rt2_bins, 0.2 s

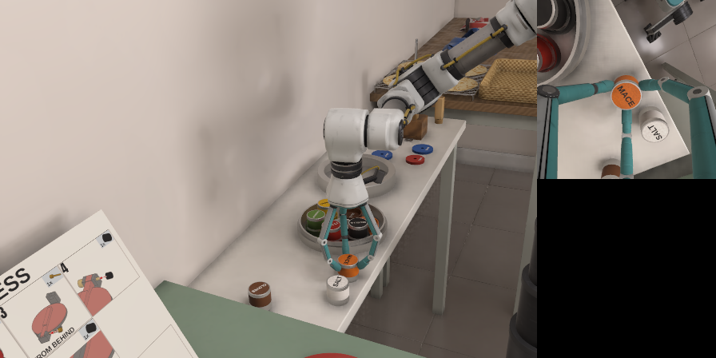R 415 136 41, 0 0 -100, -37 93 0, 38, tips 0 -26 198, 22 13 199, -22 13 199. Camera 190 1090 724, 34 -83 -44, -94 -34 -8

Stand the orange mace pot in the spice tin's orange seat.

0 128 124 140 128 128 128 221 128 128 128 128 128 128 128 128 128
